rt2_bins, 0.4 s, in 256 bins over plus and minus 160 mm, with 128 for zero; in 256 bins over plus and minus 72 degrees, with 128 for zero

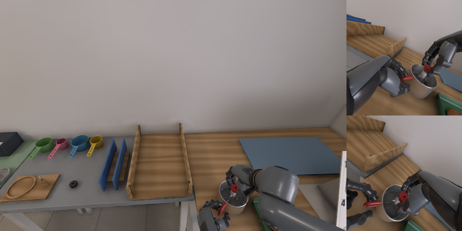R 480 -184 91, 0 0 -100, 96 26 0, 35, tips 17 20 123, 26 72 124, 6 72 125, -13 42 61. L 415 -137 44, 57 -65 -50, -75 -66 1, 18, tips 17 -30 123, 25 -64 125, 6 -64 124, -13 -40 67. Base. Camera 137 9 651, 81 8 -59, 10 -99 0

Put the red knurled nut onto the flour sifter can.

0 128 128 129 128 128 174 168 128 128 128 128 128 128 128 128 128 128 127 130 128 128 128 128 128 128 207 128 128 128 128 128 128 128 128 128 128 128 128 128 128 128
